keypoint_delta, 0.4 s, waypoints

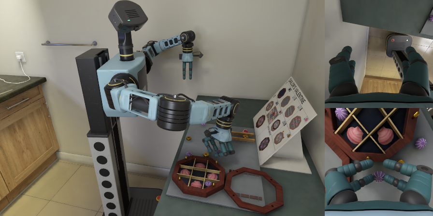R 194 607 762, -19 97 -13, -54 0 84, 16, tips 19 -17 107, 19 15 107, -19 18 108, -19 -18 108. L 135 441 1353, 0 100 0, -11 0 -99, 112, tips 19 66 131, 19 -66 131, -19 -66 131, -19 66 131. Base. Camera 662, -2 44 90, 100 4 0

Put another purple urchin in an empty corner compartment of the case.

R459509447492499507500499501t500500500i500500499m500498499r500502499 L499500499501499504500499495t500500500i500500501r500500500 B500500500
